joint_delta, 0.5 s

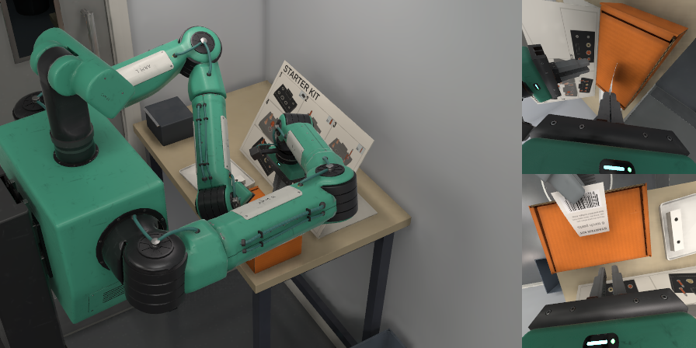R joints 85 -1 -106 67 -78 74 69, 584 112 102, -17 6 -98, 6 100 5, 12. L joints 94 9 -125 123 54 -103 38, 463 98 136, 59 44 -68, -77 5 -63, 0. Torso joints 744. Base. Camera -272 -1095 1436, 42 63 -65, 83 -56 0

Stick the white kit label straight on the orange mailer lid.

R499500499500499499500500 L508506505464503524457499 T501 B500500500
